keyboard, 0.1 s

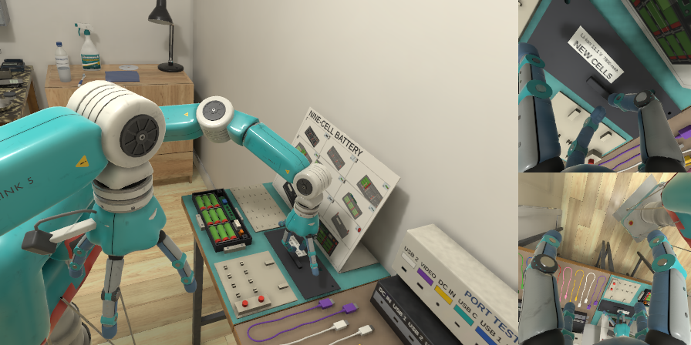R -119 370 314, 0 100 0, 6 0 100, 126, tips 0 -73 123, 72 0 123, 0 72 123, -72 0 123. L 170 653 687, -1 100 0, 92 1 40, 9, tips 0 15 120, 92 0 112, 0 -7 118, -95 0 110. Base. Camera 699, 6 53 85, 99 -11 0

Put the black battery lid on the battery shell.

L> z7 thumb 0 4 3 middle 0 -5 4
